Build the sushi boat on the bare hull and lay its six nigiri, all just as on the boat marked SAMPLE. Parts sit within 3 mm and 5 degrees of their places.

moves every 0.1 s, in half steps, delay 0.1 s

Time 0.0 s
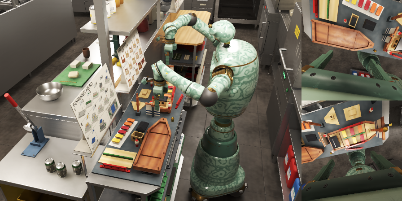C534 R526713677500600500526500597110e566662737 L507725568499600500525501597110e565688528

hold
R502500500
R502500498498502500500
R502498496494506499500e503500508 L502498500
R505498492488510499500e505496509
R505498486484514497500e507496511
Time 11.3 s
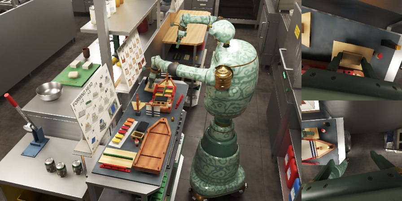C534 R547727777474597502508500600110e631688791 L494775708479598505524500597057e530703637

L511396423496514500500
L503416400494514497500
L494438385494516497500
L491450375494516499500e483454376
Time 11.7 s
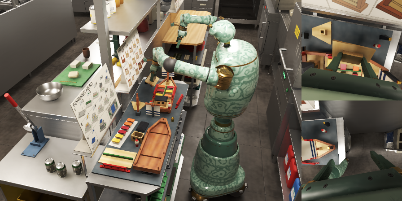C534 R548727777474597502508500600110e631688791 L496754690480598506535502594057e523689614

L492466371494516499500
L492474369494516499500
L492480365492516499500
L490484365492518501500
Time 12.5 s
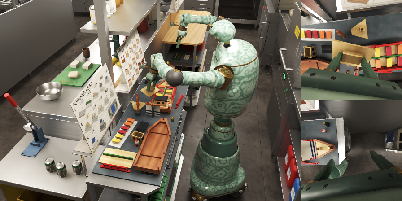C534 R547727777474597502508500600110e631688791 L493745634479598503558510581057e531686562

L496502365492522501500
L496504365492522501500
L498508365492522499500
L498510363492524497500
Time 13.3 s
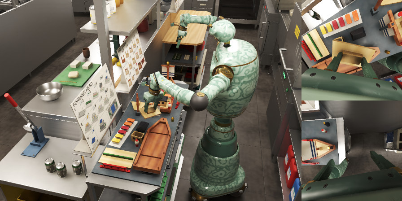C534 R547727777474597502508500600110e631688791 L492748580480598502582515556057e557698531

L510526366499540494500
L510530370499542492500
L509540374503546490500
L505546378507548489500
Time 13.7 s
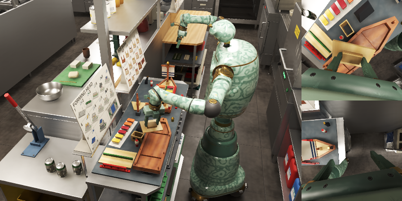C534 R548727777474597502508500600110e631688791 L495754549487599507596511525057e572703524

L494554383509548489500
L485558394509546489500
L480558410509540493500
L478554430508532497500
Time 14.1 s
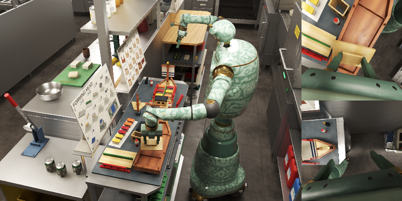C534 R548727777474597502508500600110e631688791 L494766525501598517600501490057e562704528

L486546457504522498500e439510535
L492538479500514500500
L495520491498508500500
L498506498
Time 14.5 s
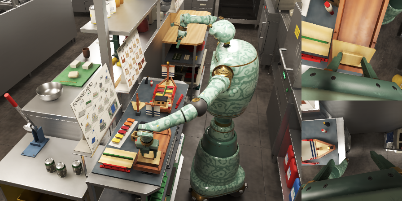C534 R547727777474597502508500600110e631688791 L491776517505598520597500475057e553706534

hold
hold
L502502496475500506500
L503502494451500512500
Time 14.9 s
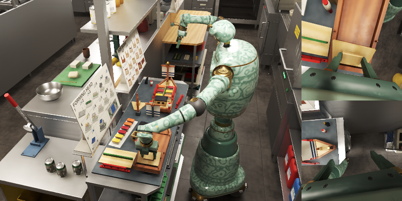C534 R547727777474597502508500600110e631688791 L491776516505598518597499475057e555706532

L502498498446502515500
L500496504455502514500
L500498504473500508500
L500498502490500503500
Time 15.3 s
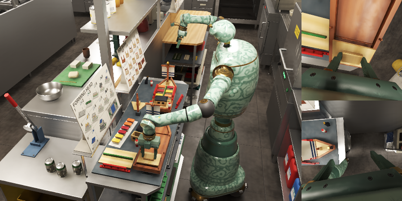C534 R548727777474597502508500600110e631688791 L491776516496599484597500475057e563704527

hold
hold
hold
L500500500
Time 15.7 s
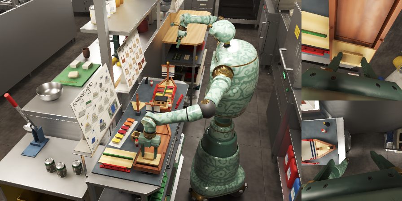C534 R547727777474597502508500600110e631688791 L491776516495598480597500475057e564705527

L500502500
L500504500
L500506498
L500508498
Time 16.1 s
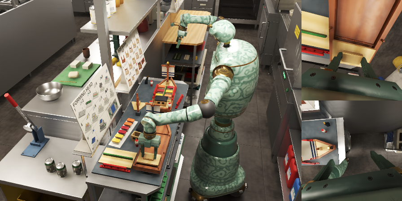C534 R547727777474597502508500600110e631688791 L491777516495598480597500475057e564705527

L502510500
L502510500
L502510500
L500508500
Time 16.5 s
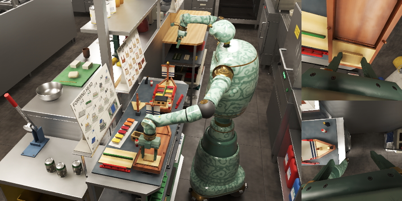C534 R547727777474597502508500600110e631688791 L491779516495598480597500475057e563705527

L500508500
L500510500
L502510500
L502510500
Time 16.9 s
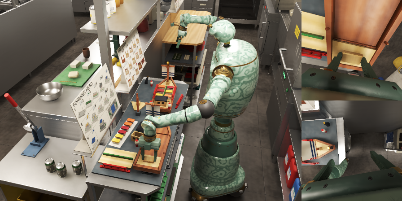C534 R547727777474597502508500600110e631688791 L491782516495598479597500475057e563705528

L500506500
hold
hold
L500500500
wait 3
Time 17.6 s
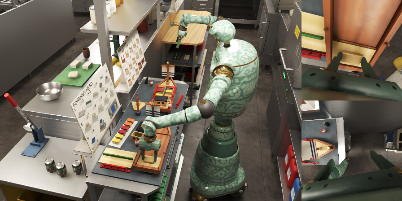C534 R548727777474597502508500600110e631688791 L491782516495598480597500475057e563706528

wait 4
L500500500500500500510
hold
hold
L502484502
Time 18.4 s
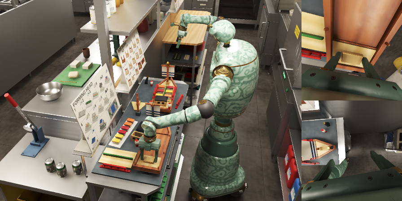C534 R547727777474597502508500600110e631688791 L490782516495598480597500475067e563706528

L503464506
L500448520502490500500
L493442537504476500500
L481456561504458500500
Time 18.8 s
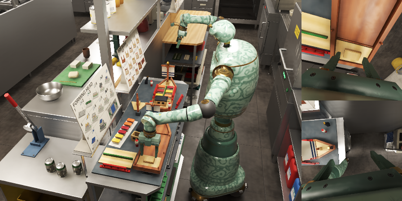C534 R548727777474597502508500600110e631688791 L491774519495598480598501480067e564705527

L469480582504444500500
L462498593502436498500
R500500500 L464506589502436498500
L468510589502436500500e433488550
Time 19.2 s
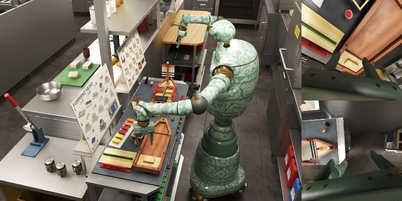C534 R547727777474597502508500600110e631688791 L483770539504598483596501527067e551703535

L472512586502436500500
L470514586502436500500
L472524590502436500500
L474528584502440500500
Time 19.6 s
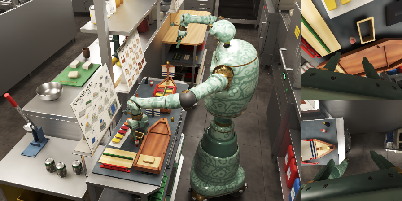C534 R548727777474597502508500600110e631688791 L477773556510599487576500565067e541701544

L477528574500446500500
L481524560500454500500
L488520547500460498500
L494510526500474498500
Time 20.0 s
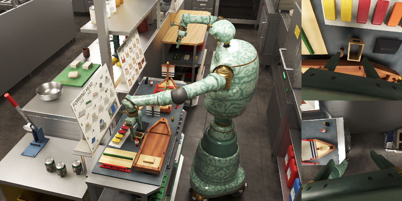C534 R547727777474597502508500600110e631688791 L472779571515599492546500589067e532704556

L497504510
hold
hold
hold
hold
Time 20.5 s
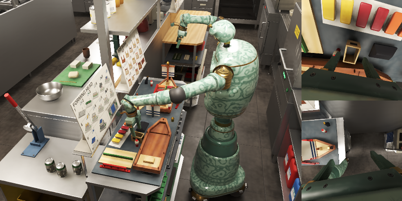C534 R547727777474597502508500600110e631688791 L471780573516598493539500592067e530705560

hold
L502498498
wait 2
L500498500500500500491
hold
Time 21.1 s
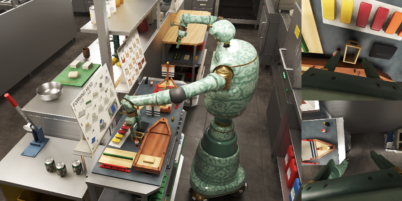C534 R547727777474597502508500600110e631688791 L472780573516598493539500592067e530705559

hold
hold
hold
L502508500
L504522500
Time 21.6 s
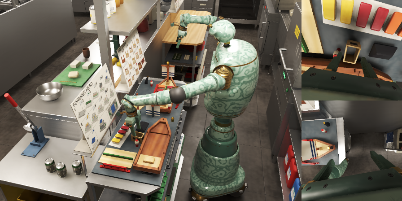C534 R547727777474597502508500600110e631688791 L472780573516598493539500592058e530705559

L506532499
L508536497
L506532499
L504524498
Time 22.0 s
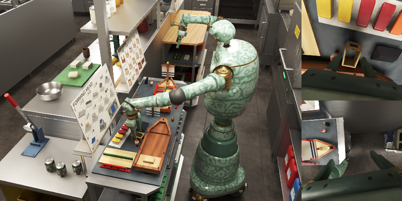C534 R547727777474597502508500600110e631688791 L473787573516598493539500592058e530709560

L502512500
L502506498
hold
hold
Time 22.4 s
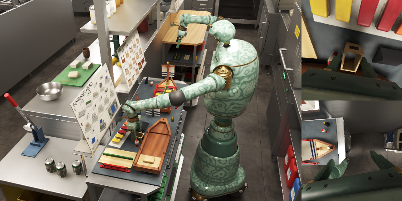C534 R547727777474597502508500600110e631688791 L473790572516598493539500592058e530710560

L502498500500500502460
L502498500500500502460
L500498500500500500460
L500500500500500500490
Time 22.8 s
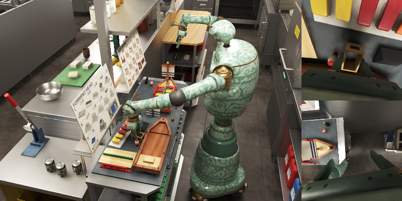C534 R548727777474597502508500600110e631688791 L473790572516599493539500592045e530709559

L500500500500500500490
L500500500500500500490
hold
L500488500
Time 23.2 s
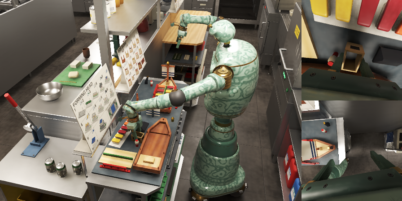C534 R547727777474597502508500600110e631688791 L473790572516599493539500592045e530710559

L500470498
L492448495500498500500e496470500
L479428490500496500500
L477424468498492502500
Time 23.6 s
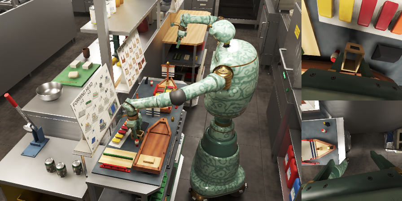C534 R547727777474597502508500600110e631688791 L472784572515599493539500592045e530706559

L484434434496486504500
L508452406496484504500
L542472393498488502500
L564484389500492500500
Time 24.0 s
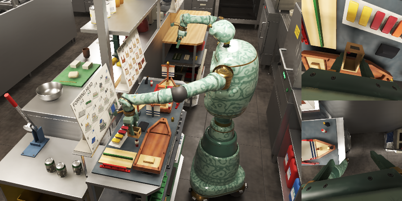C534 R547727777474597502508500600110e631688791 L471770557514599492529503596045e536700550

L568488394
L564492395502496498500
L558494395502496496500
L547498400
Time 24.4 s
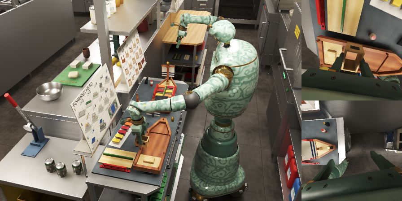C534 R548727777474597502508500600110e631688791 L483768536514599494526502596045e547700538

L532504414500500498500
L520514438500500498500
L509524465
L501522486
